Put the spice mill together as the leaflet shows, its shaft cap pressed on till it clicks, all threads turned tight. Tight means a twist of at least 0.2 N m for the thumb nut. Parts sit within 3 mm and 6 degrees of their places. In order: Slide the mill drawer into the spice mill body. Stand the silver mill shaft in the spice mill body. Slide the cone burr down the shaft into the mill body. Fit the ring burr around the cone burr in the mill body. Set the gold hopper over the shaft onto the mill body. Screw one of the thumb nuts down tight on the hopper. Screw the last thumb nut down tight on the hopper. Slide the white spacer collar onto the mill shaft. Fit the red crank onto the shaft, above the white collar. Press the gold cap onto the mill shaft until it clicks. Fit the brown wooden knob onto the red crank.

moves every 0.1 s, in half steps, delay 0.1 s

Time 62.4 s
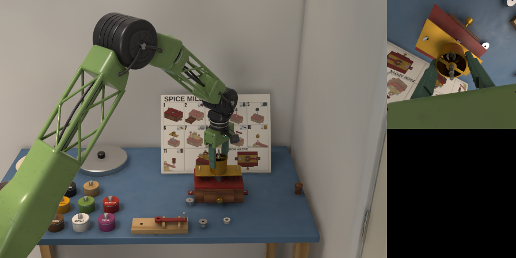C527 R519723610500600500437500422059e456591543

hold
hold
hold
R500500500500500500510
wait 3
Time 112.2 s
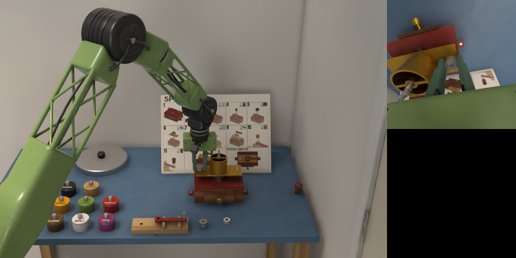C527 R503731610500600500400500499024e449588546

R500500500500554500500
R500500500500572500500
R500500500500566500500
R500500500500546500500
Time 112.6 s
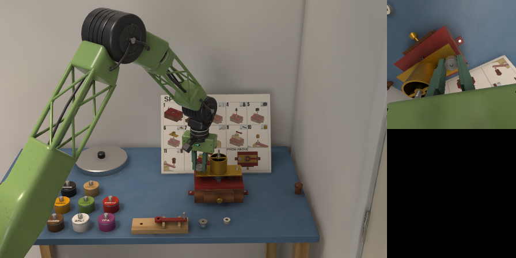C527 R503731610500600500407500536024e449588546

R500500500500534500500
R500500500500528500500
R500500500500528500500
R500500500500528500500
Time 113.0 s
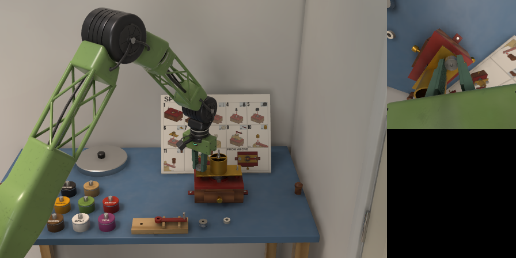C527 R503731610500600500423500563024e449588546

R500500500500526500500
R500500500500530500500
R500500500500548500500
R500500500500568500500
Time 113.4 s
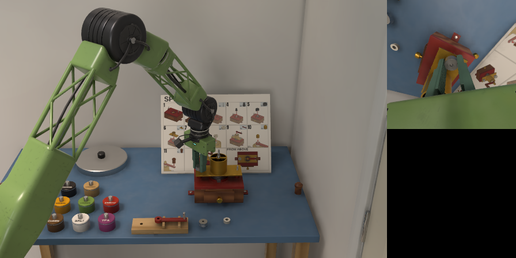C527 R503731610500600500436500577024e449588546

R500500500500570500500
R500500500500552500500
R500500500500536500500
R500500500500530500500
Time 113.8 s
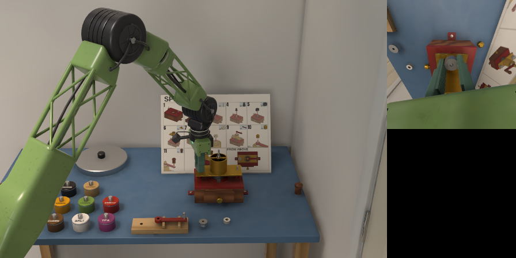C527 R503731610500600500475500597024e449588546

R500500500500528500500
R500500500500528500500
R500500500500528500500
R500500500500528500500
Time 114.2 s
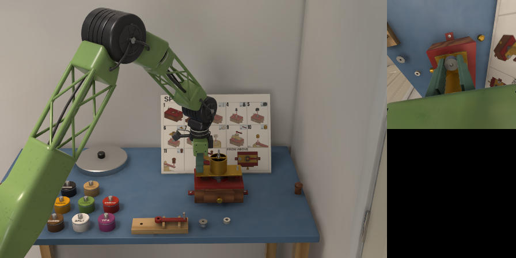C527 R503731610500600500496500600024e449588546

R500500500500496500500
hold
hold
hold
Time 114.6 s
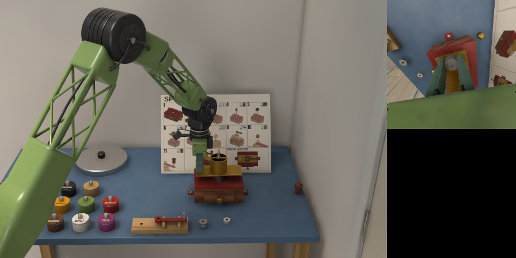C527 R503731610500600500500500600024e449588546

hold
R500500500500532500500
R500500500500564500500
R500500500500578500500
